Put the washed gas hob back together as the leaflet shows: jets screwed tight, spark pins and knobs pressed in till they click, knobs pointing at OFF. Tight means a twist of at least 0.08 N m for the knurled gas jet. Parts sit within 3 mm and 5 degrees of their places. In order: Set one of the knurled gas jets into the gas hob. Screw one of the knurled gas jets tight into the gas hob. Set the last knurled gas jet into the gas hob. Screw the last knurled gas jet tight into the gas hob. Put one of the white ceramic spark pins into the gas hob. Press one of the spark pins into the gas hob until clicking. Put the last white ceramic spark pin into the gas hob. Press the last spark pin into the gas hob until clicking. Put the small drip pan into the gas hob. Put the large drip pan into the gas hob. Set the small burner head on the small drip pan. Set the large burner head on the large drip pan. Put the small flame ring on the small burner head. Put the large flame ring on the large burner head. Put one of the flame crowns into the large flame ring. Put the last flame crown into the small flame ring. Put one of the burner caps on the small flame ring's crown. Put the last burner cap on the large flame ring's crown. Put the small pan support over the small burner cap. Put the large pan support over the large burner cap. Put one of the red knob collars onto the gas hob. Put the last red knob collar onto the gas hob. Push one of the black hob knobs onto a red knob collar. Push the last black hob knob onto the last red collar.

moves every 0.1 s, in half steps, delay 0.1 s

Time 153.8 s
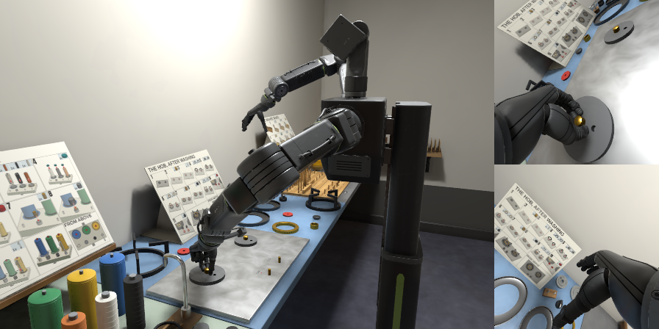C513 R510545641500600500407500536081t513490603i518589604m503589605r489590602l476588586e603476639 L474628496501600499560498420018t514476604i519445605m506446605r492465547l482465542e515542422

L496500499501394504500
L496500499501384504500i500499501
L498500501499386504500
L500500500499420502500
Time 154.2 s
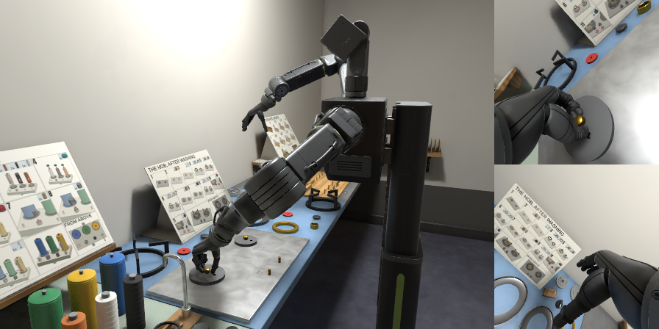C513 R510545641500600500407500536081t513490603i518589604m503589605r489590602l476588586e603476639 L473628496501600500596499472018t514476604i519446605m506446605r492465547l482465542e515551425

hold
L502500499499488502500
Lt499499500i501502500m499502500r500501508l501503508
Lt499497501i501505500m499504501
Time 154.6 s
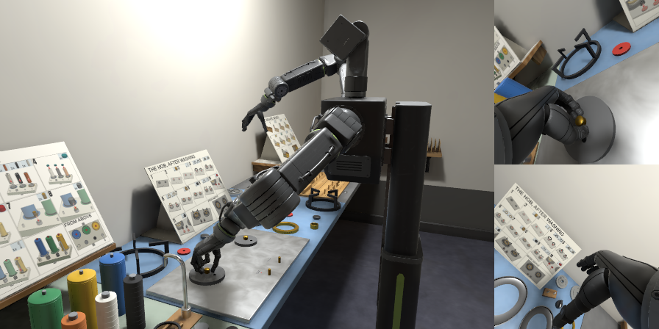C513 R510545641500600500407500536081t513490603i518589604m503589605r489590602l476588586e603476639 L473628496500600500600500498018t514476604i519446606m506446605r492465547l482465543e514554427

Li500506500m499504501
Lt499496501i500506500m500505500l500500502
Lt500495500i500507500m500506500
Lt500494499i500502499m500506499
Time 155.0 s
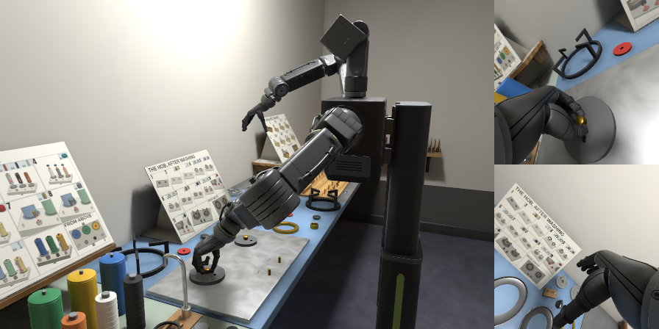C513 R510545641500600500407500536081t513490603i518589604m503589605r489590602l476588586e603476639 L473628496499600500600501498012t513474605i520450606m505450606r492466555l482468550e514554427

L502502501500506500500t500494498i499505498m500503498
L502502501498542499500t501485495i498509496m500506496r500500499l500499499e504474485
L502502501499580498500t503476490i497513495m499510494r500500497l500500498
L502502499501610498500t503474488i497514494m499512493l501500498
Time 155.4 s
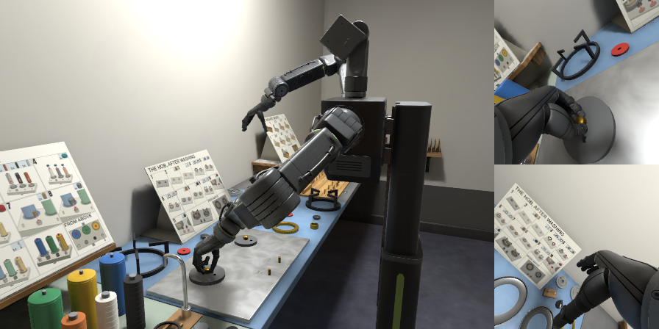C513 R510545641500600500407500536081t513490603i518589604m503589605r489590602l476588586e603476639 L473628496500600500600500491008t513472605i520452606m505452605r492466555l482467550e514553427

L504502499501616498500t503475489i497513495l501500498
L502502499502604501500r500500498l501500498
L502502499502588501500m500512494r500500498l500500498e485466502
L502502499502578501500
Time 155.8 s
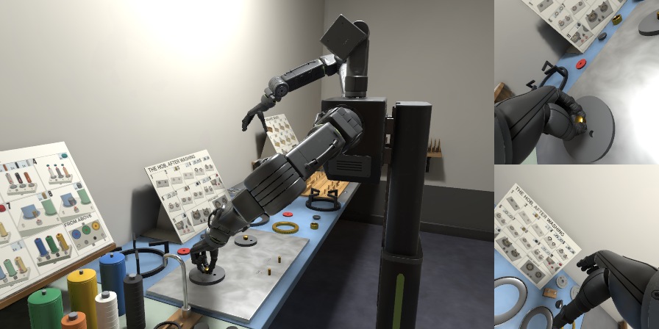C513 R510545640500600500407500536081t513490603i518589604m503589605r489590602l476588586e603476639 L473628496501600499568499427006t513471604i520453605m504453605r492466552l483467547e515543422

L502502499500572500500r500500498l500500498
L501502498499568502500
L501502498499566502500
L501502498500570500500t502476489r500499498l500499499
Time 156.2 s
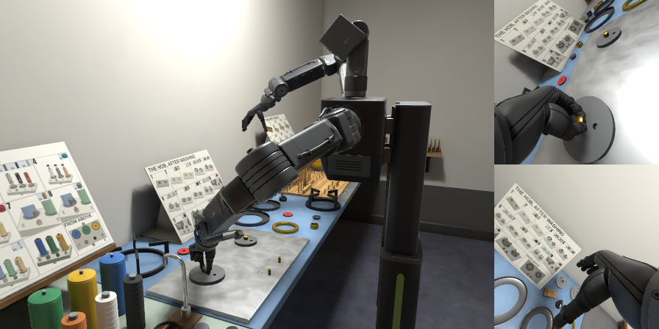C513 R510545641500600500407500536081t513490603i518589604m503589605r489590602l476588586e603476639 L473628496500600499530500405005t513471604i520453606m504453605r492467549l482467545e511539425

L502502499500586500500
L502502499500606500500
L502502501500618500500e449526557
L502502501498622499500m500512493r499499499l500499499
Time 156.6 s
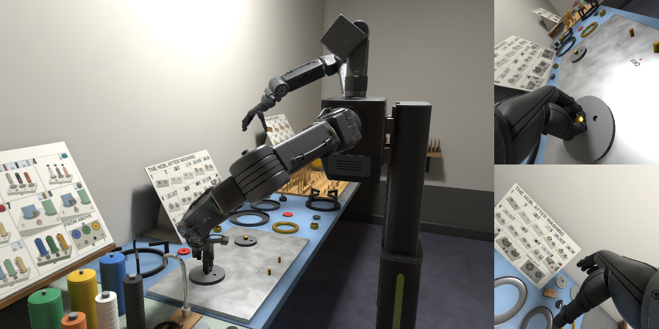C513 R510545641500600500407500536081t513490603i518589604m503589605r489590602l476588586e603476639 L473628496499600500476500403005t513471604i521453606m504453605r492466548l482466544e506543431

L502502501498622499500e437518580
L502502499498616499500
L502502499498580499500
L502502499498542499500
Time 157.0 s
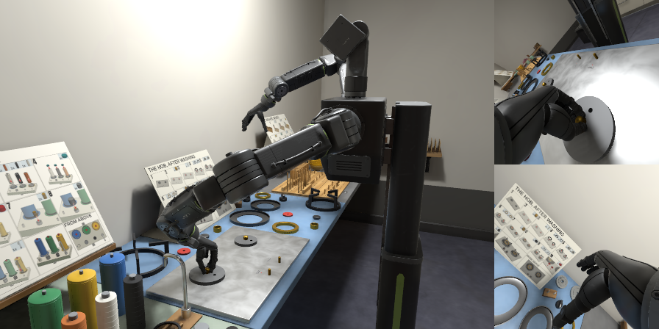C513 R510545641500600500407500536081t513490603i518589604m503589605r489590602l476588586e603476639 L473628496500600500418500443005t513471604i520453606m503454605r491465547l482465543e497546442

L502502499
Lt500475489m501510494r500499500
hold
L502500499500500500500
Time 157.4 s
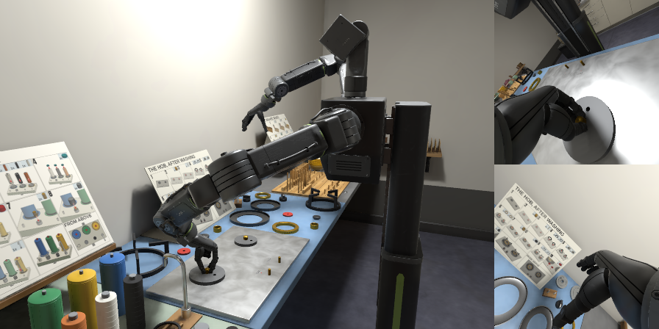C513 R510545641500600500407500536081t513490603i518589604m503589605r489590602l476588586e603476639 L473628496500600500412500452006t513471604i521453606m504453605r491464547l482465543e496546444

hold
hold
hold
L502498499500500500500
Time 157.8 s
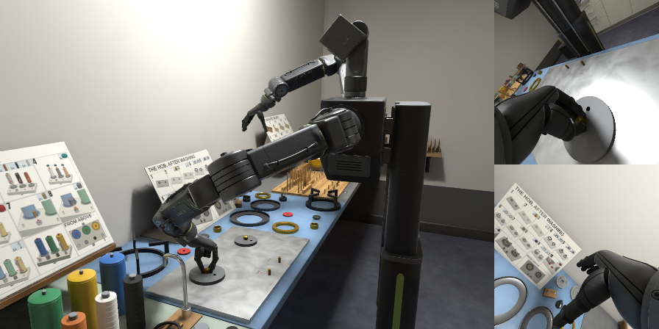C513 R510545641500600500407500536081t513490603i518589604m503589605r489590602l476588586e603476639 L473628496501600500412501452006t512471604i521453606m505453605r491464547l482465543e496546444

hold
hold
hold
hold
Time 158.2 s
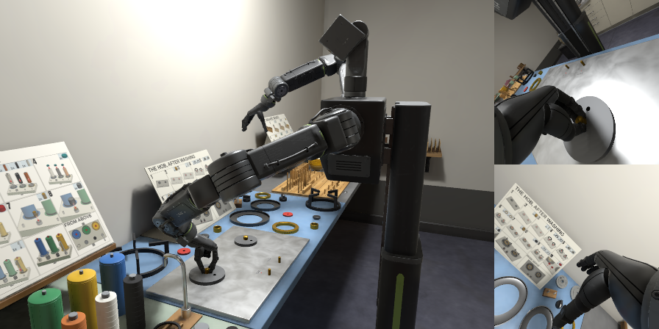C513 R510545641500600500407500536081t513490603i518589604m503589605r489590602l476588586e603476639 L473628496501600501412501452006t512471604i521453606m505453605r491464547l482465543e496546444

hold
Lt503476489i496513494
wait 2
L502500499499498502500t502486495i499508497m500507496
L502502499t500498500i501501500m500501500
L502502499498494501500t500501500i501499500m500499500
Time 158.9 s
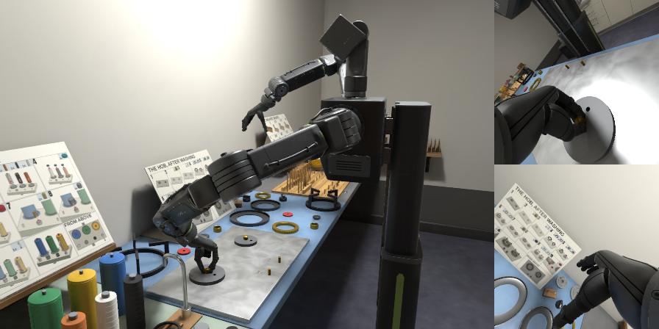C513 R510545641500600500407500536081t513490603i518589604m503589605r489590602l476588586e603476639 L473628496501600500413501451007t511472604i521453605m505452605r491464547l482465543e496546443

L502502499498486501500t500501500i500498500m500498500
L501502498499454502500t500501500i500497500m500498500
L501502498499418502500t501502500i500496500m500497500
L501502498502392501500t502507500i501490500m500493500r500501502l500501502
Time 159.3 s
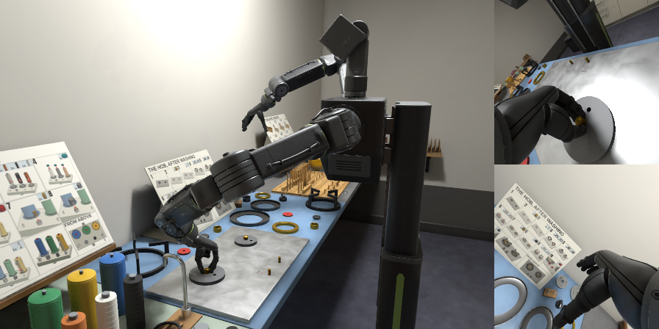C513 R510545641500600500407500536081t513490603i518589604m503589605r489590602l476588586e603476639 L473628496499600499427499432011t510474604i521451605m505450605r491464547l482465543e499545439

L502502499502382501500i500490500m500492500r500501503l500501503e548480436
L501502498502380501500t503506500i499490500m500492500r500503504l500501502
L501502498502382501500t502504500r500501505l501501504
L501502498502398501500t502502500i498495500
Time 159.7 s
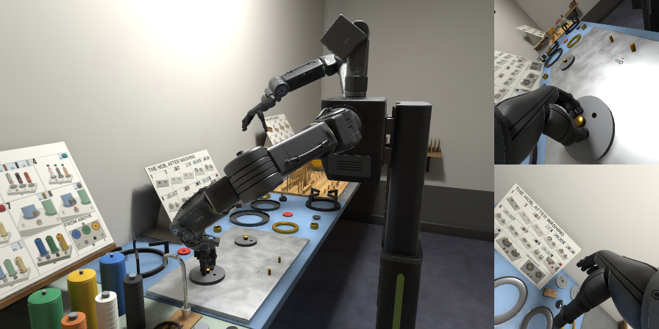C513 R510545640500600500407500536081t513490603i518589604m503589605r489590602l476588586e603476639 L473628496500600498490498400026t513481604i520442605m505442605r492467552l482467546e508541428

L502502499502414501500t500497500i499497501r500500504l501500504
L504502501502428501500t500488498i500503500m500504499r500500501l500500501
L504502501502432501500t501479495i500509499m500509498r500499498l500500498
L504502501502430501500t502475491i499512497m500512496r500500497e529526483
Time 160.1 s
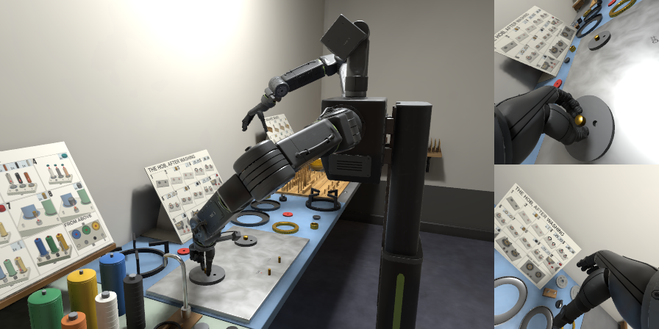C513 R510545641500600500407500536081t513490603i518589604m503589605r489590602l476588586e603476639 L474628496501600499538499408015t513472603i520443604m505444604r492466554l482467549e511539424

L502502501501426502500t502482493i499509498m500508497
L500500500501416502500t500509502i501496502m500495502r500500502l500500501
L498498501501402502500t501512503i501493503m500495503r500500502l500500502
L498500501501390502500t500513503m500495503
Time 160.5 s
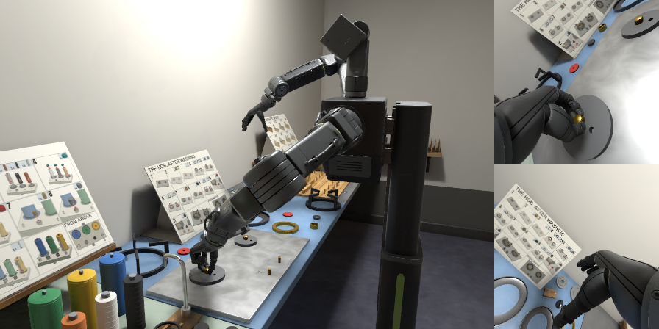C513 R510545640500600500407500536081t513490603i518589604m503589605r489590602l476588586e603476639 L474628496501600499578499437016t513474604i520447605m505445605r492466554l482467548e516545422

L498500501501382504500i500493502r500500502
L498502499499394504500t500497500i500499501m500500501l500500501
L500502500499432502500t500490499i500506500m500505500
Li500508499m500506499
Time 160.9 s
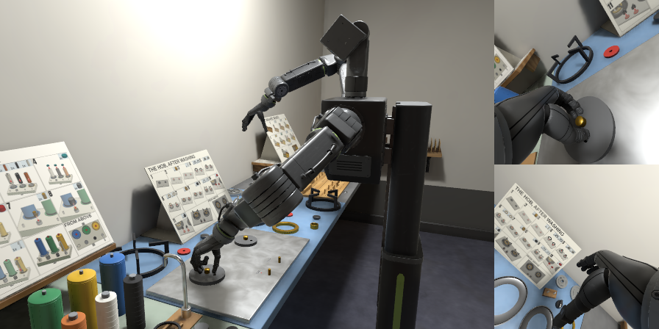C513 R510545641500600500407500536081t513490603i518589604m503589605r489590602l476588586e603476639 L473628496500600500600500494021t512478605i520444606m505444606r492466555l482467550e514553427

L502504499498524499500t500492499i500509499m500507499
L504504499498572499500t500499500i500508500m500506500
L503504497498606499500i500506500m500505500
L503504497501618498500t500496499i499501499m500501499
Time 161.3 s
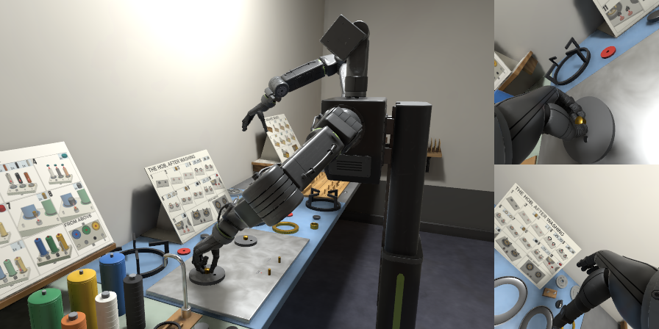C513 R510545641500600500407500536081t513490603i518589604m503589605r489590602l476588586e603476639 L473628496500600499593499463010t513474605i520453606m505450606r492466556l482467550e516549424

L503506497501610498500t501485495i498505497m500505497r500500498l501500499
L503504497502594501500t502476490i498509495m500509494l501500498e484458500
L502504499502582501500t502475489i498512495m499511494r500500497e465456515
L501504496502574501500l501500498
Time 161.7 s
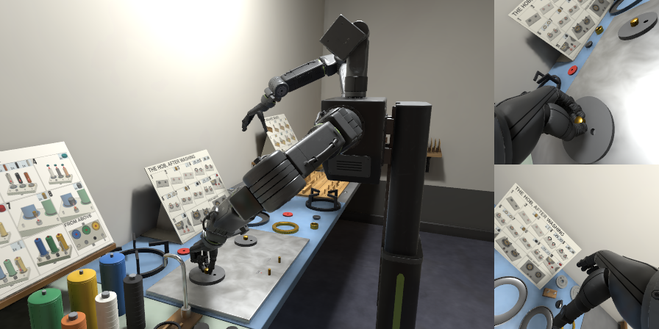C513 R510545641500600500407500536081t513490603i518589604m503589605r489590602l476588586e603476639 L474628496500600499559499420007t513471604i520453605m505450605r492466554l482467548e516543422

L499502496500568500500t502477490r500500498l500500498e460468526
L499502498499564502500r500500498
L499502498499566502500r500500498l500500498
L501502498500580500500
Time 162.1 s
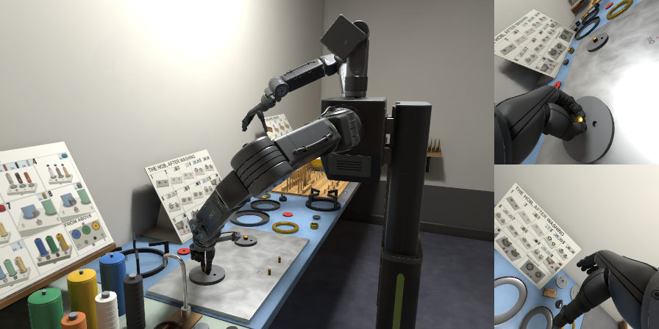C513 R510545641500600500407500536081t513490603i518589604m503589605r489590602l476588586e603475639 L474628496500600499517499401006t513471604i521453605m504451604r492466551l482467546e509538426

L500502500501600498500r500500498l500499498e465522538
L500502500501614498500
L502502501500622500500t499478490r500500498
L502502501500622500500
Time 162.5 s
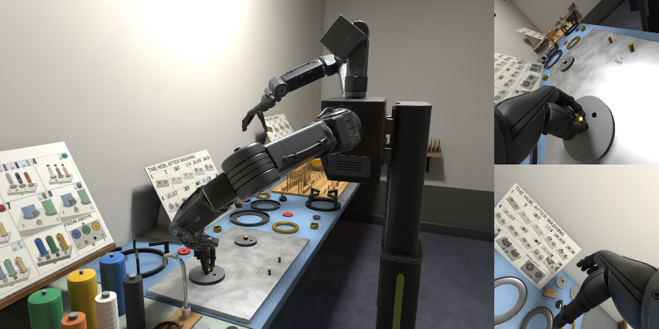C513 R510545641500600500407500536081t513490603i518589604m503589605r489590602l476588586e603476639 L473628496500600500454500411005t517470604i521452605m503453604r492466549l482466544e502542434

L504502499498620499500t498478490r500499499l500499499e446516578
L504502499498590499500
L504502499498550499500
L503502497t492480491m501504497r499499499
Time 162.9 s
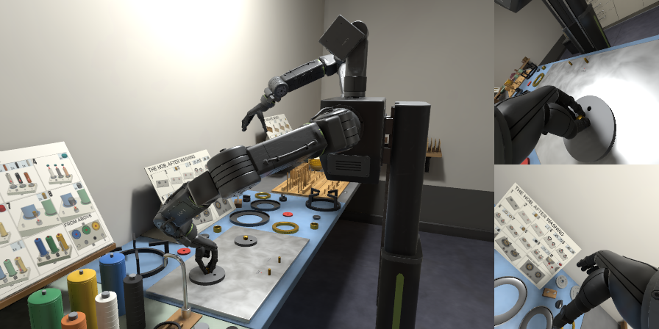C513 R510545641500600500407500536081t513490603i518589604m503589605r489590602l476588586e603476638 L473628496500600500413500450002t522468603i520452605m503456603r492466548l482465543e495544444

hold
hold
L501500498500500500500
Lt490480490r500499499
hold
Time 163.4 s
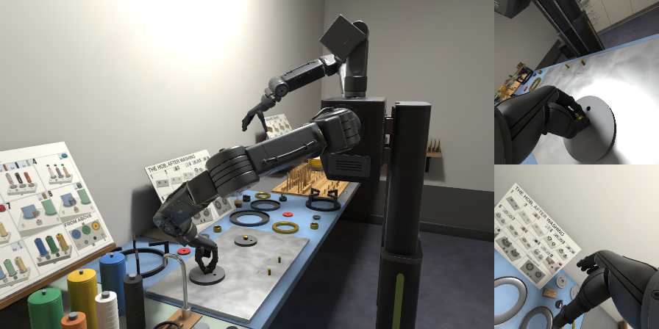C513 R510545641500600500407500536081t513490603i518589604m503589605r489590602l476588586e603476639 L473628496501600500413501451002t522468603i521452605m504455603r491465547l482465543e495544444

L502500499
L502498499500500500500t489481491i497512495
hold
Lt488480491
hold
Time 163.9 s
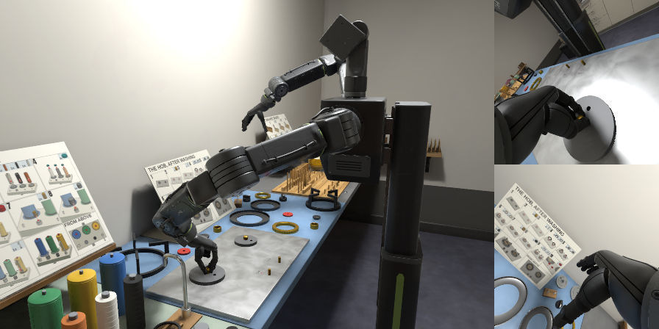C513 R510545641500600500407500536081t513490603i518589604m503589605r489590602l476588586e603476639 L473628496501600501413501451002t522468603i520451605m504455603r491464547l482465543e495544444

hold
L502500499498502501500t493489496i499507498m500503499
L505502497t499499500i500501500m500501500
Lt500501500i500499500m500499500
Lt500501500i500498500m500498500
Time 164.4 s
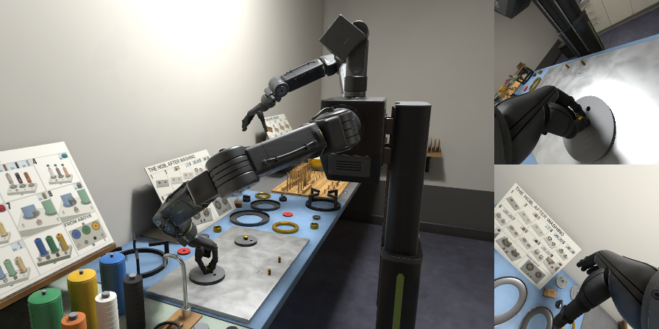C513 R510545641500600500407500536081t513490603i518589604m503589605r489590602l476588586e603476639 L473628496500600500413500452004t523470604i520452605m503455604r491464547l482465543e495544444

Lt499502499i500497500m500497500
Li500496500m500497499
Lt496507500i500491500m500492500r500500501l500501502
Lt493507501i500490500m501491501r500502505l500501503
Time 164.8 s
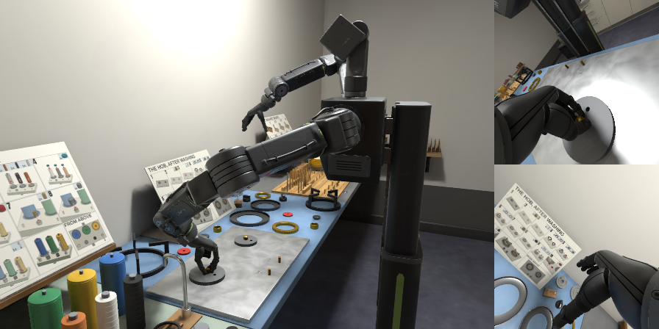C513 R510545641500600500407500536081t513490603i518589604m503589605r489590602l476588586e603476639 L473628496501600500412500452010t521472603i520449604m503450603r491464547l482465543e495544444

Lt493505501i500490501m502491502r500501504l501502503
Lt494503501m502497501l501501504
Ri499500500m500494500r500499500 Lt494502501i500496501m501500501r500502503
Ri497500500m500472495r500483501l501493503 Lt495502501r500502503l500500503
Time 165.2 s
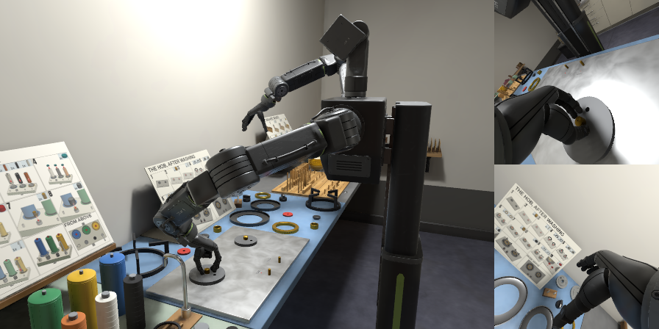C513 R510545641500600500407500536081t513490603i518589604m503588605r489590602l476588586e603476639 L474628496501600500412500452022t514477604i520441605m505443605r491466552l482467548e495544444

Ri496500500m501453477r501456489l503469505 Li500499500
Ri496500500m502457463r502447464l506449489 Lt496502500
Rm502476467r502464455l505454464 Li500503500r500499501
Rm501492481r501486468l505477460 Li500503500
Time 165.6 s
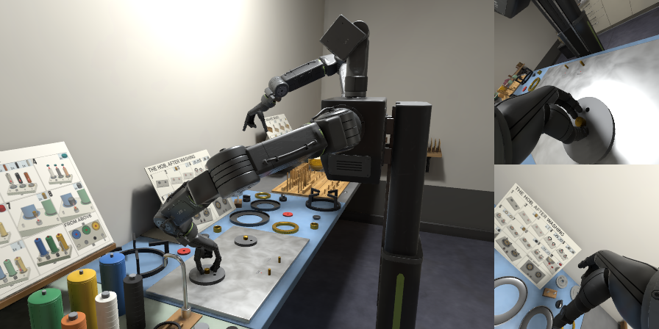C513 R510545641500600500407500536061t513490603i513588604m505538572r491535571l482536576e603476639 L474628496500600500412500452023t512477604i520440605m505444605r491467554l482467550e495544444

Rl501497475 Li500503500r500499501
Rm500499495r500500498l500500494 Li500502500
Rr500500498l500500498 L500498500
L500474500t499502500
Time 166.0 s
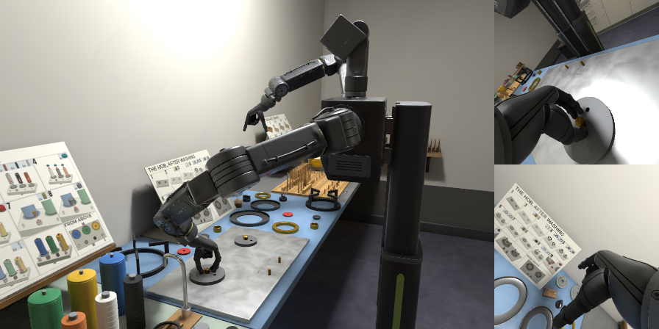C513 R510545641500600500407500536060t513489603i513588604m505536564r491533559l483532552e603476639 L474628496500600500412500452022t511478604i520443605m505444605r492466555l482467550e495544444

Rr500500498 L500444500
L501420496502492501500t502500500
L500412492502484501500t502499500
Rr500501499 L495414488505470497500
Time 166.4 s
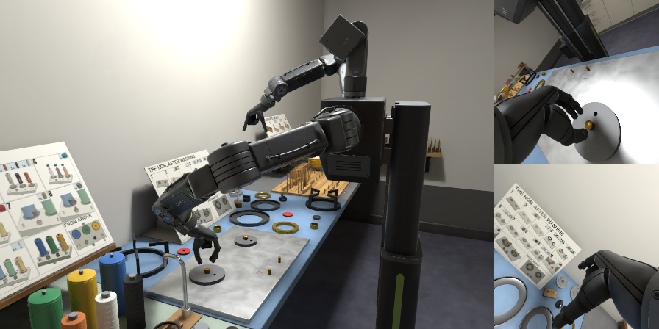C513 R510545641500600500407500536060t513489603i513588604m505536563r491533557l482533550e603476639 L473616495500600500415500448023t511479604i520444605m505444605r492466555l482467550e498539439

L492418485505462495500t501499500
L490422485508456494500t501499500e530468458
L490424485507454496500
L490424485507454496500
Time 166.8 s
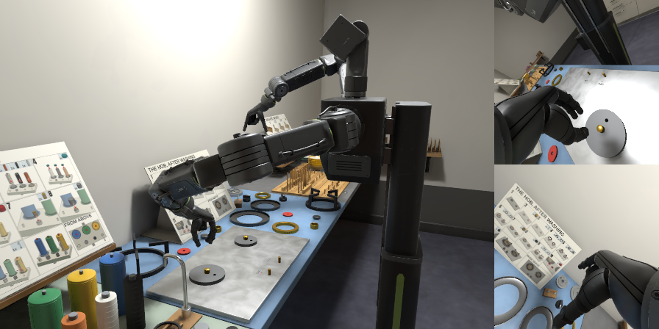C513 R510545640500600500407500536060t513489603i513588604m505536563r492534556l482533550e603476639 L471602493502600504430504429022t512478604i520444605m505444605r492466555l482467550e504533431

L490424485507454496500
L490424483508454494500
L488424482510454494500
L490426483510454494500
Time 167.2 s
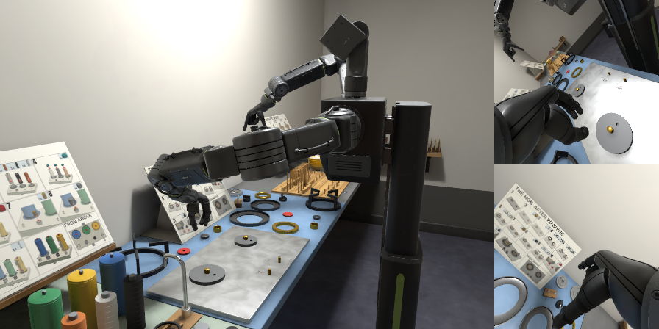C513 R510545640500600500407500536060t513489603i513588604m505536563r492534556l482533550e603476639 L469590491502600509450509414022t513478604i520444605m505444605r492466555l482467550e509531425

L490428485507454496500
L490430485507454496500
L490430485507454496500
L490430485509456496500
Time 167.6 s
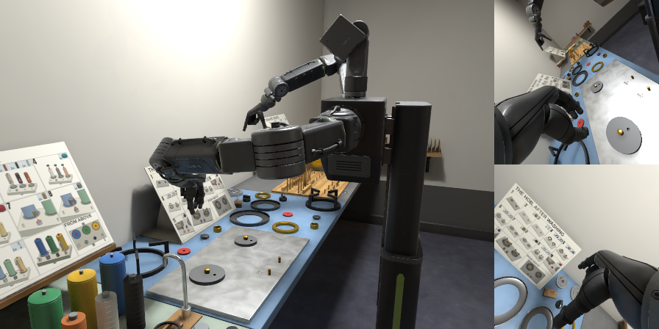C513 R510545640500600500407500536060t513489603i513588604m505536563r492534556l482533550e603476639 L467578488501599514477514404022t513478604i520444605m505444605r492466555l482467550e517528419

L492432485509456498500
L492434485508454500500
L492436483508454502500
L492438485509454505500
